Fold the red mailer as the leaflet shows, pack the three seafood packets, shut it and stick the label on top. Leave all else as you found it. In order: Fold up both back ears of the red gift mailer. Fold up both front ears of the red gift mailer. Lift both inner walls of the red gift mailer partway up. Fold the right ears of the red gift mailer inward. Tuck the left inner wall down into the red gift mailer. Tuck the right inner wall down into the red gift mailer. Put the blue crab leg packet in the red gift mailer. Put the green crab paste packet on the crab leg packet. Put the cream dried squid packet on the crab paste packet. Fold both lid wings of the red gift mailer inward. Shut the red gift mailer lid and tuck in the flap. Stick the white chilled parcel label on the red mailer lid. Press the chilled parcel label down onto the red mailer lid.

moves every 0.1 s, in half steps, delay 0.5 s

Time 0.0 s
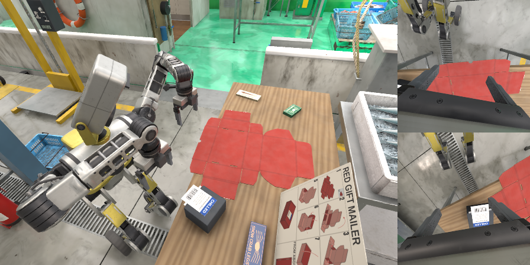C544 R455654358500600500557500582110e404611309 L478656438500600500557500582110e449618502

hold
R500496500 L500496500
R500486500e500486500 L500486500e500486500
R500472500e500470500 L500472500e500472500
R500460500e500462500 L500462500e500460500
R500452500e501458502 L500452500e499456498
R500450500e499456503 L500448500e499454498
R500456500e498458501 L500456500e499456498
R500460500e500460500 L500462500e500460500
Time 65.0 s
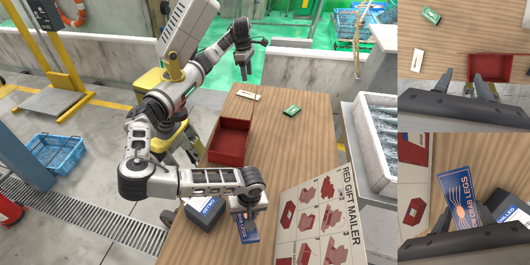C544 R525676330501600499402500482056e456604322 L547626468519598492452502412050e548597539

R458496583501428502500e506490503
R472498585501428502500e529482507
R492498592501430502500e558480512
R509498599501430502500e586482522
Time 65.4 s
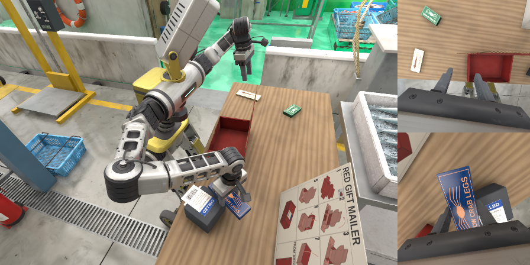C544 R514675347500600500426500433056e449604321 L547626468519598492452502412050e548597539

R523500603502430499500e603482536
R532500608502430499500e608482547
R535498608500430500500
R535498608500430500500
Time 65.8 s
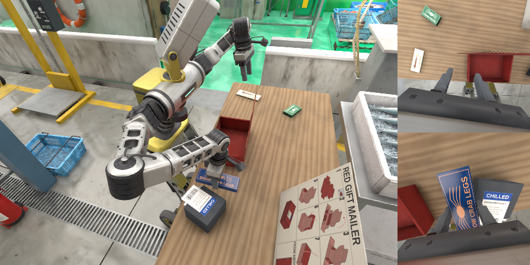C544 R507675366500600499473500404056e451602322 L547626468519598492452502412050e548597539

R535500606503430501500
R535500606503428501500
R535498606502428499500e578506588
R535498604502432499500
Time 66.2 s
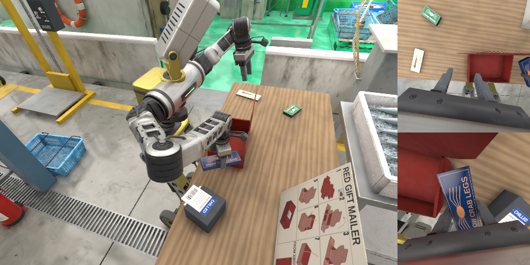C544 R512675390500600499527499404056e473598330 L547626468519598492452502412050e548597539

R533498600500434500500
R525500577500450500500
R514500540502474499500
R507498512501490497500
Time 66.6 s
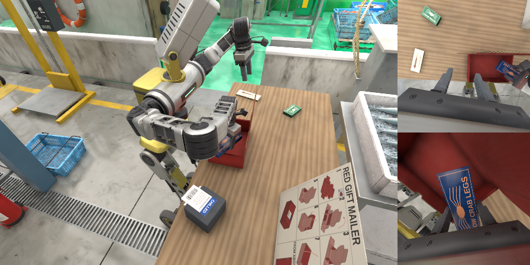C544 R520675413500600500574500432056e495599346 L548626468519598492452502412050e548597539

hold
hold
hold
hold
